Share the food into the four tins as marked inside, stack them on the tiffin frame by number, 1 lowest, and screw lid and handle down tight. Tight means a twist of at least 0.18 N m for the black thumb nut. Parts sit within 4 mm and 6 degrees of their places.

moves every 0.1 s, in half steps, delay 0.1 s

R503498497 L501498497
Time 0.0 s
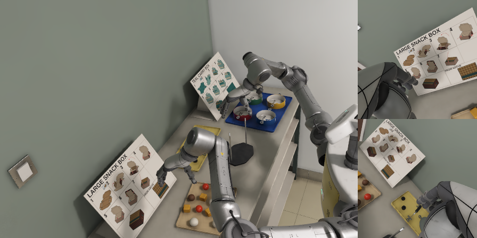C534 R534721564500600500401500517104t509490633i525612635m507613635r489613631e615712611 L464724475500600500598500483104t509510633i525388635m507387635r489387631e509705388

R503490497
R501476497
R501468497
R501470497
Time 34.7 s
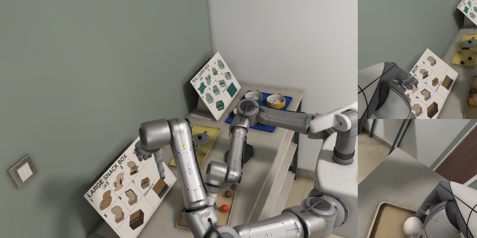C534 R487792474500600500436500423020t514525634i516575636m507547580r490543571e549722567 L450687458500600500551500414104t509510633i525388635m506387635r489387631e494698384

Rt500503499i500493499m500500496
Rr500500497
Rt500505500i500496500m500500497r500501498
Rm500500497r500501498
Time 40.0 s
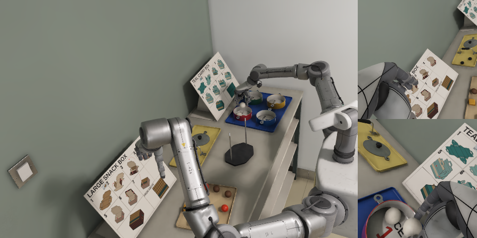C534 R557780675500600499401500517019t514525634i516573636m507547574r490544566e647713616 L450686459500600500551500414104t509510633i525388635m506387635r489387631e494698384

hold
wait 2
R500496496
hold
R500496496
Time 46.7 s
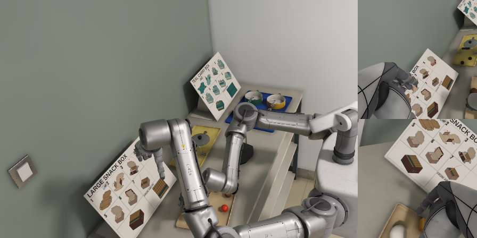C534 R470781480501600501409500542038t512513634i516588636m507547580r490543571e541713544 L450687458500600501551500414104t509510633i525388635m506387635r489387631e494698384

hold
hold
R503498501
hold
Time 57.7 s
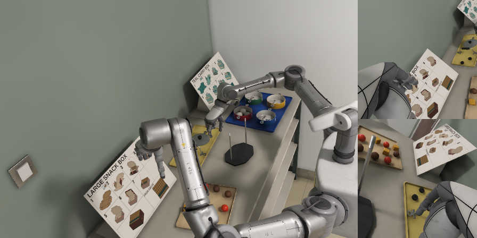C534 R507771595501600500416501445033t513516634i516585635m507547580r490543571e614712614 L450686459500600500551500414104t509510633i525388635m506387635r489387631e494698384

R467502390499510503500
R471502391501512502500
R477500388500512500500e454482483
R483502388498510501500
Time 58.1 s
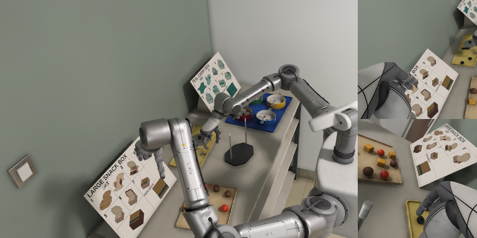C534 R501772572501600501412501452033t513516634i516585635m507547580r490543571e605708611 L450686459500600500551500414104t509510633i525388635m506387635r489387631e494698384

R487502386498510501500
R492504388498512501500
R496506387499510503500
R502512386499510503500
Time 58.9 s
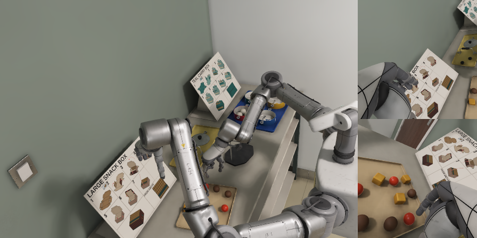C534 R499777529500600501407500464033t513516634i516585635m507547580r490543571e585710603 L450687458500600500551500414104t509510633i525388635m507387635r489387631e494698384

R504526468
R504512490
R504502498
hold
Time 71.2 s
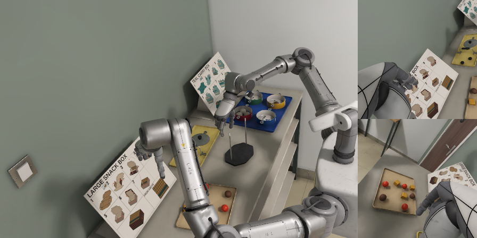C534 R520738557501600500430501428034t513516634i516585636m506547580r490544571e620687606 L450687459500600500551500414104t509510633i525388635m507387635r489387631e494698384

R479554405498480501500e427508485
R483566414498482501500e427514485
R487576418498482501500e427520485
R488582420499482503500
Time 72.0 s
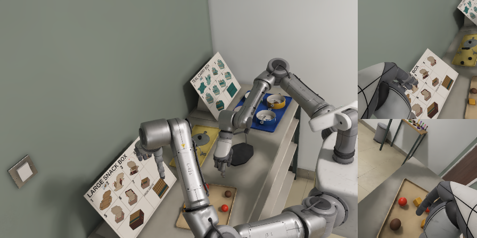C534 R513768521501600500452500412034t513516634i516585636m506547580r490544571e590692599 L450687458500600500551500414104t509510633i525388635m507387635r489387631e494698384

R496570458501490502500
R499552477
R501528491
hold
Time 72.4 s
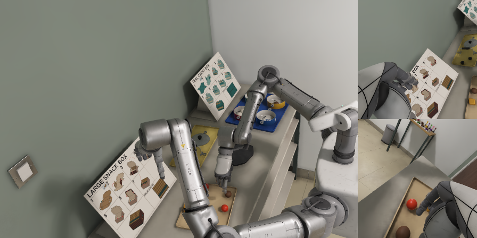C534 R512781513501600501458501409034t513516634i516585636m506547580r490544571e578697594 L450687458500600501551500414104t509510633i525388635m506387635r489387631e494698383

hold
hold
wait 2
R503500503
R506500504
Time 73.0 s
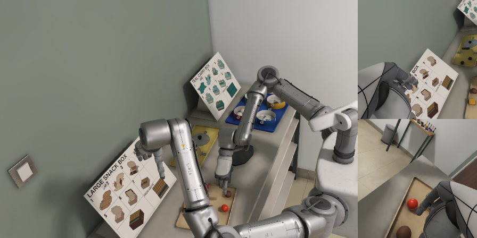C534 R512782513500600500457500410034t513516634i516585636m506547580r490544571e578698594 L450687458500600501551500414104t509510633i525388635m506387635r489387631e494698383

hold
hold
hold
R503520501t501503500i500497500
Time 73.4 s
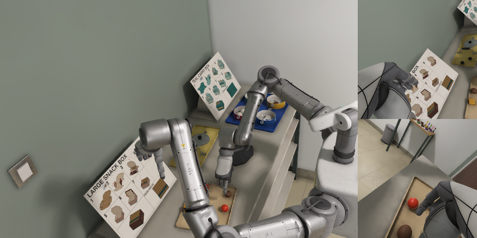C534 R512782513500600500457500410034t513516634i516585636m506547580r490544571e578698594 L450687458500600501551500414104t509510633i525388635m506387635r489387631e494698383

R502542499t501507500i500494500
R502550499498498501500t502510500i500491500e481528497
R500544500t502510500i500489500
R503526501t502509500i500489500
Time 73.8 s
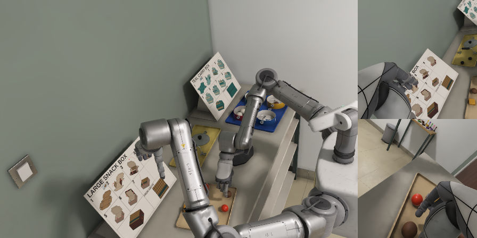C534 R512790513500600500458500409023t514524634i517578636m506547580r490544571e575702594 L450687458500600501551500414104t509510633i525388635m506387635r489387631e494698384

Rt501508500i499495500m500500501
Rt500498500
Rt500501499i501494498m500500499r500500499
R503496501t500501499m500500497r500500497
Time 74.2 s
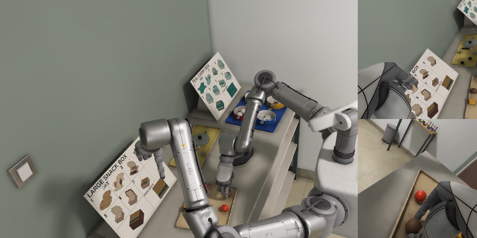C534 R512792513500600500458500409016t515528634i516573636m507547580r490544571e575703594 L450686458500600501551500414104t509510633i525388635m506387635r489387631e494698383

R503476501t500505499i501494499m500500496
R503450503500502500500t500506499m500500497r500500497
R506422515500508500500m500500497r500501497
R508404529500516500500t500505499e548448510
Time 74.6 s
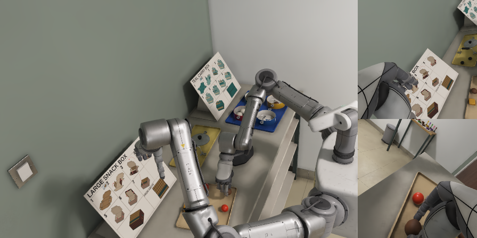C534 R512786513500600500457500410015t515528634i517570635m507547576r490544567e579699595 L450687458500600501551500414104t509510633i525388635m506387635r489387631e494698383

R511400547500522500500e563446515
R515404561500526500500e573452519
R515410572500528500500e578462521
R515414576502528499500e578466519
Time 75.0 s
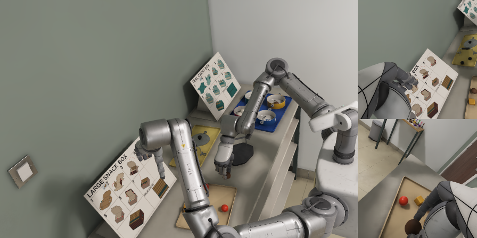C534 R514768522500600499445499417014t515528634i517570636m507547575r490545566e590690598 L450687458500600501551500414104t509510633i525388635m506387635r489387631e494698384

R518418579501530497500e576472516
R520420578499530498500e577476513
R521422582500532500500e576480511
R524426588502532499500e574484510
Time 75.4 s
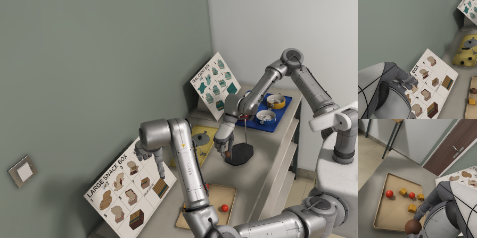C534 R517749540500600499426499432014t515529634i517570635m507547575r490545566e612682602 L450687458500600501551500414104t509510633i525388635m506387635r489387631e494698384

R526438593502532499500e574492510
R530452598502534499500e572500511
R534470603502534499500e572508511
R539486607500534500500e570516512
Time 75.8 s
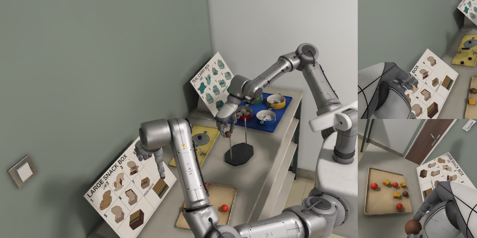C534 R522738557500600499414500449014t515529634i517570635m507547575r490545566e625681604 L450687458500600501551500414104t509510633i525388635m506387635r489387631e494698384

R541498608500536500500e567520511
R545504607502536499500e564522508
R547504606502536499500e563524506
R548504604502536499500e560524503
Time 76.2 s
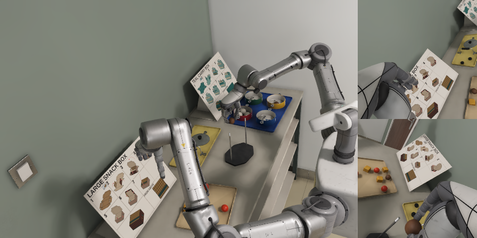C534 R530736580500600499404499473014t515529634i517570635m507547575r490545566e641685606 L450686459500600501551500414104t509510633i525388635m506387635r489387631e494698384

R552504602502536499500
R555506600502536499500
R557512600502536499500
R558520597502536499500
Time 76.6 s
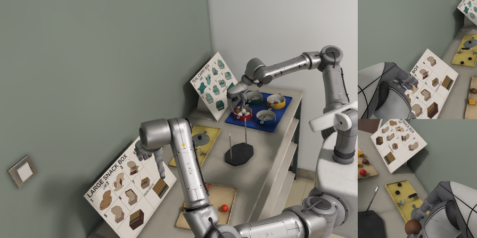C534 R540737601499600499400499498014t515529634i517570635m507547575r490545566e654691607 L450686459500600501551500414104t509510633i525388635m506387635r489387631e494698384

R559528594502538499500
R560532592502538499500
R562536587502536499500
R563538584502536499500
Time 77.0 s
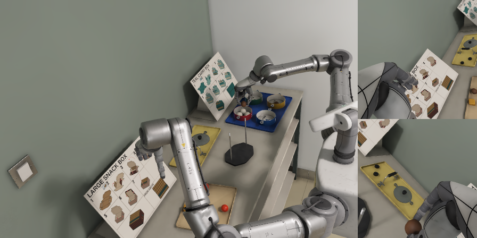C534 R554744624499600499404500528014t515529634i517570635m507547575r490545566e668699606 L450686459500600501551500414104t509510633i525388635m506387635r489387631e494698384

R566538585502536499500
R568536584502534499500
R571536581502534499500
R572536578502534499500
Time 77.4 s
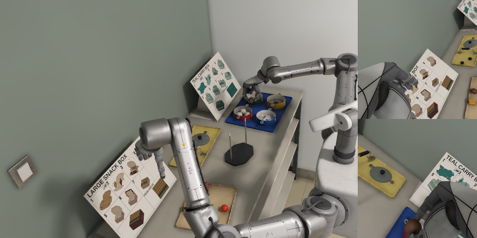C534 R567752642499600499414500551014t515529634i517570635m507547575r490545566e676704603 L450686459500600500551500414104t509510633i525388635m506387635r489387631e494698384

R574534577502534499500
R577534574502534499500
R579534575502532499500
R580534573502532499500
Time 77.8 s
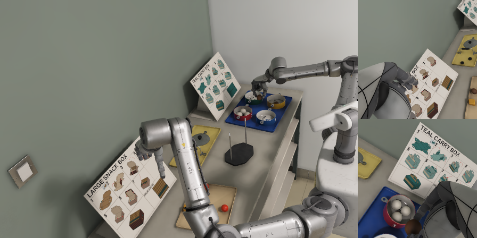C534 R581758657499600499427500569014t515529634i517570635m507547575r490545566e681706601 L450686459500600500551500414104t509510633i525388635m507387635r489387631e494698384

R581532570502532499500e516516496
R583532567502530499500e512516497
R582532565500528500500
R585538564500528500500
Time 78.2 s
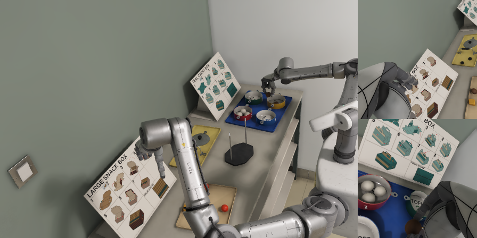C534 R600767674500600500447500585014t515529634i517570635m507547575r490545566e686709599 L450686459500600500551500414104t509510633i525388635m506387635r489387631e494698384

R582540561502528499500
R577542554502524499500
R555540538502516499500
R531534522502510499500
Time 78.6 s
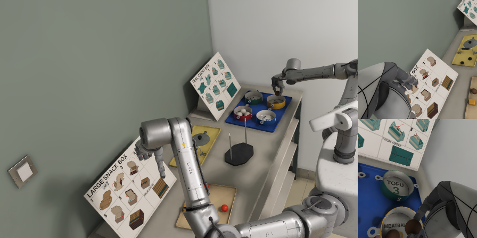C534 R615775685500600499461501592014t515529634i517570635m507547575r490545566e686709599 L450686459500600500551500414104t509510633i525388635m506387635r489387631e494698384

R512520508
hold
hold
hold
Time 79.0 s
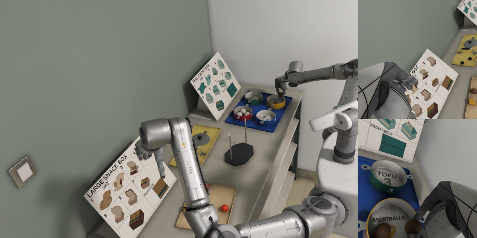C534 R619780689500600500466500594014t515529634i517570635m507547575r490545566e685709599 L450686459500600500551500414104t509510633i525388635m506387635r489387631e494698384

hold
hold
R500496496
R500494494
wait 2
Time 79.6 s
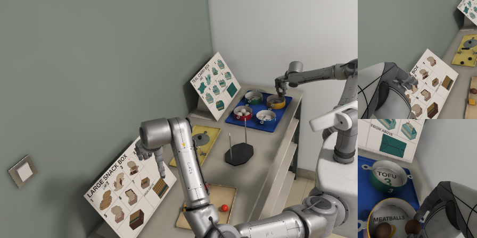C534 R619780688500600500466500594014t515529634i517570635m507547575r490545566e686709599 L450686459500600500551500414104t509510633i525388635m506387635r489387631e494698384

hold
R494512502
R490526506
R493540505500502500500
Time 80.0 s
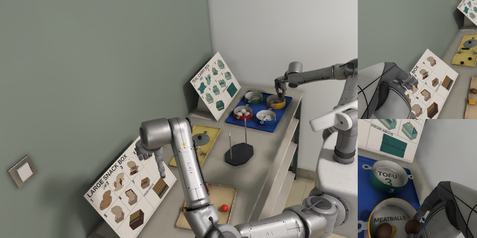C534 R618783689500600500465500594014t515529634i517570635m507547575r490545566e684708600 L450686459500600500551500414104t509510633i525388635m507387635r489387631e494698384

R497544499
R501538497
R501524497
R501510497
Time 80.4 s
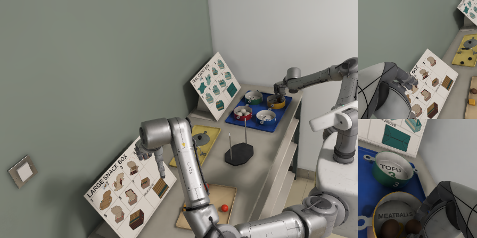C534 R617790689500600500466500594014t515529634i517570635m507547575r490545566e681708602 L450686459500600500551500414104t509510633i525388635m507387635r489387631e494698384

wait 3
Rt500502500i500498500
Rt500501500i500499500
R499494498t500499500i500501500
R501490497
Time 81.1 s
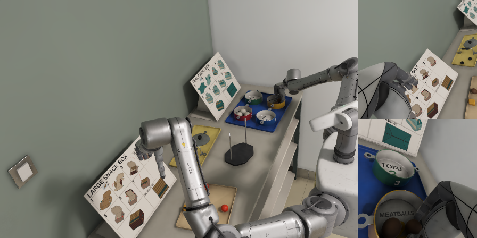C534 R617791689500600500466500594014t515528634i517570636m507547574r490545566e681708602 L450686459500600500551500414104t509510633i525388635m506387635r489387631e494698384

R501482497t500499500i500501500
R501470497t500498500i500502500
R501452497t499495500i500505500
R498436494t499492500i500510500m500500502r500499503
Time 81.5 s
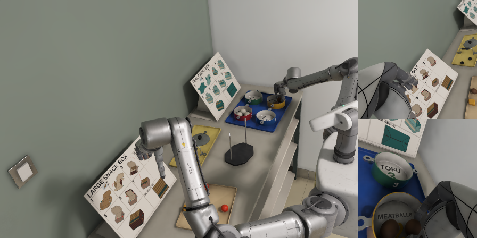C534 R617787690500600500466500594017t515526634i517572636m507547574r490545566e683708601 L450686459500600500551500414104t509510633i525388635m506387635r489387631e494698384

R489424483t498489500i499512500r500499504
R477420471t499493500m500500502r500499504
R459424450500502500500m500500504r500500503
R443434433500504500500
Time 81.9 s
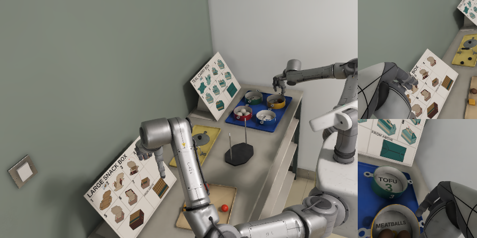C534 R615774687500600500466500594033t513517634i516584636m507547576r490544569e686708599 L450686459500600500551500414104t509510633i525388635m506387635r489387631e494698384

R434446421
R431454418499502498500
R430462417499504498500
R429466415
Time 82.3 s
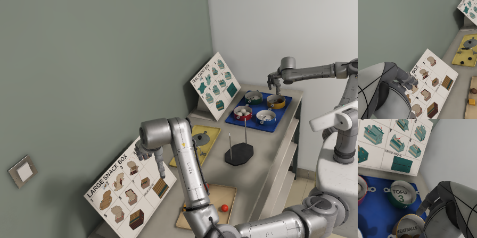C534 R601761670500600501469499595034t513516634i516585636m507547580r490544571e686707599 L450686459500600500551500414104t509510633i525388635m507387635r489387631e494698384

R427468414498502501500
R427466414498502501500
R427466414498504501500
R429466415
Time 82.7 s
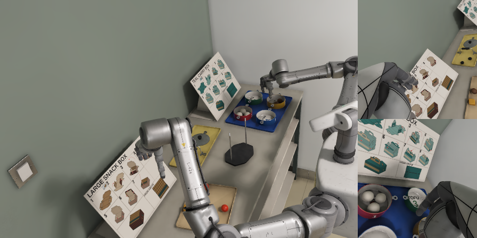C534 R588755654500600501471499596034t513516634i516585636m507547580r490544571e681705601 L450686459500600500551500414104t509510633i525388635m507387635r489387631e494698384

R429466415500502500500
R429466415499504498500
R428464415497504499500
R428464415498504501500e419466519
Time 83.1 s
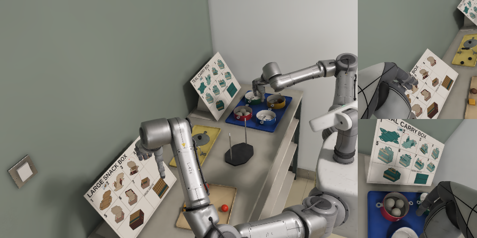C534 R571748635500600501474499597034t513516634i516585636m507547580r490544571e667700607 L450686459500600500551500414104t509510633i525388635m507387635r489387631e494698384

R429466415e415462514
R429468415500502500500e409460510
R429476413499504498500
R429482413
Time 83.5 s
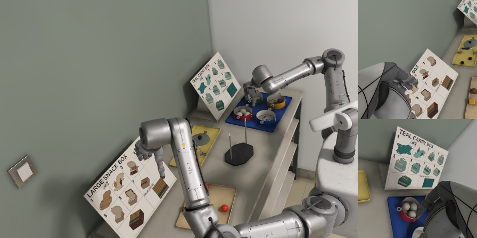C534 R558742619500600501476499597034t513516634i516585636m507547580r490544571e654694609 L450686459500600500551500414104t509510633i525388635m507387635r489387631e494698384

R429490413498504501500
R429496413e393466488
R427498414498504501500e390466481
R427496414e390470475
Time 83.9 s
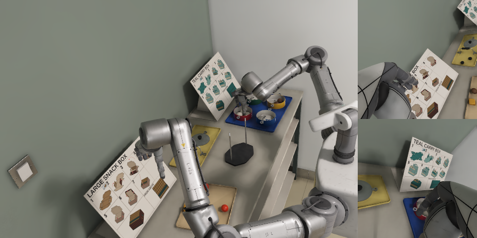C534 R543740601500600500479500598034t513516634i516585636m507547580r490544571e633687608 L450687459500600500551500414104t509510633i525388635m506387635r489387631e494698384

R428496411500504500500e389474468
R429496413e391476461
R429496413500504500500
R429500415
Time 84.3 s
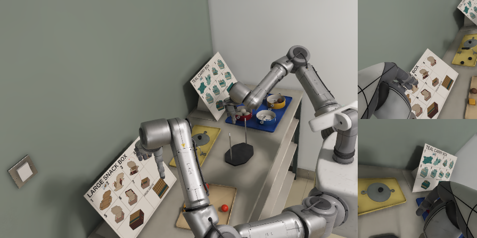C534 R527739583501600501481500598034t513516634i516585636m507547580r490544571e610681601 L450687458500600500551500414104t509510633i525388635m506387635r489387631e494698384

R429512415499502503500
R430524417499502503500
R434536421498504501500e402510443
R437544422500504500500e408516441
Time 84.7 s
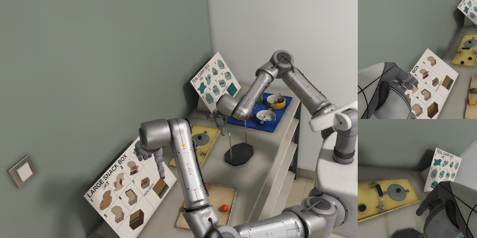C534 R512742565500600500484500599034t513516634i516585636m507547580r490544571e589680590 L450687458500600500551500414104t509510633i525388635m507387635r489387631e494698384

R438550424e410524440
R439554426499502503500e414532439
R439554426499504503500
R440554425
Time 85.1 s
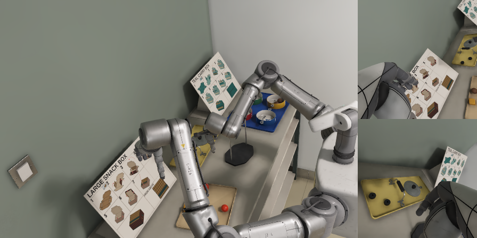C534 R496754546501600500487500599034t513516634i516585636m507547580r490544571e566685574 L450687458500600501551500414104t509510633i525388635m506387635r489387631e494698384

R439552426499502503500
R439552426499502503500
R439554426501504502500
R439554428
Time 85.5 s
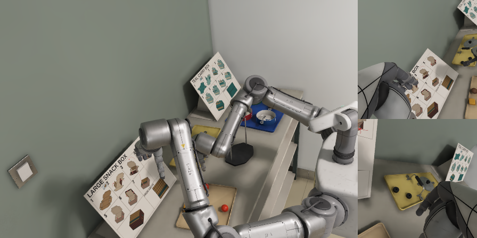C534 R483765530501600500489500599034t513516634i516585636m507547580r490544571e551695558 L450687458500600500551500414104t509510633i525388635m507387635r489387631e494698384

R441556432499502503500e448554413
R448558439499502503500
R464552456
R481540475
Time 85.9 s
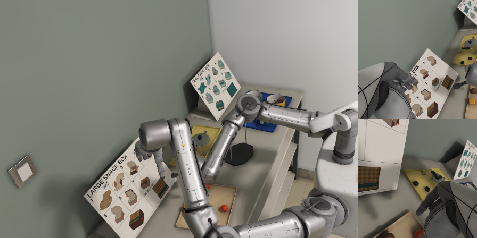C534 R471778516501600500491500600034t513516634i516585636m507547580r490544571e542706541 L450687458500600501551500414104t509510633i525388635m507387635r489387631e494698384

R492522492
hold
hold
hold
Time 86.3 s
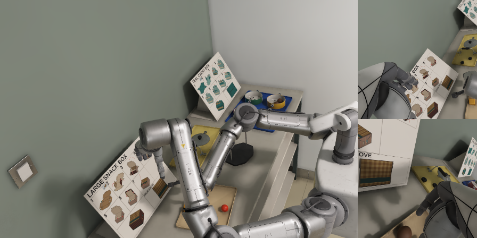C534 R469782514500600500491500600034t513516634i516585636m507547580r490544571e541709540 L450687458500600501551500414104t509510633i525388635m507387635r489387631e494698384

hold
hold
R503498503
R506498504
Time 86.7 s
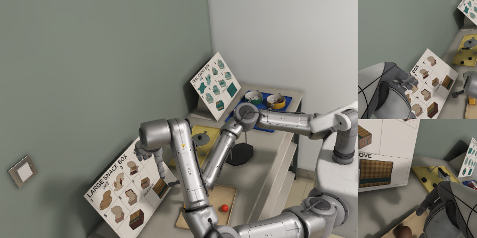C534 R469782514500600500491500600034t513516634i516585636m507547580r490544571e541709540 L450687458500600501551500414104t509510633i525388635m507387635r489387631e494698384

hold
hold
hold
R502520499t501505500i500496500
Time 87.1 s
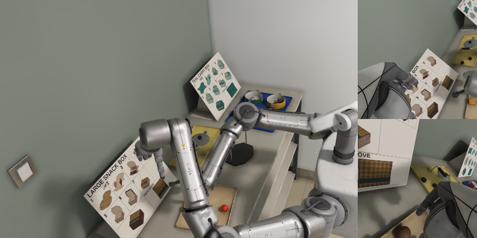C534 R469782514500600500491500600034t513516634i516585636m507547580r490544571e541708540 L450687458500600501551500414104t509510633i525388635m506387635r489387631e494698384

R504540498t501508500i500492499
R504550498t502510500i500489499
R504542500t502510500i500489500
R504526500t501509500i500490500
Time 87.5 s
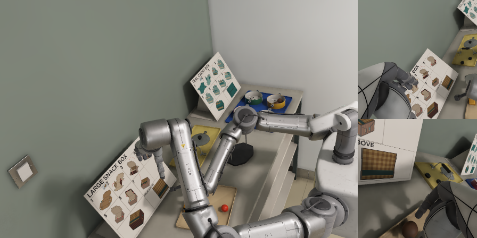C534 R469791514500600500491500600019t515526634i516575635m507547580r490544571e540714540 L450687458500600501551500414104t509510633i525388635m506387635r489387631e494698384

Rt501507500i500496500
Rt499499500
Rt500501499i501495499m500500498r500500498
R503496501t500501499m500500497r500500497
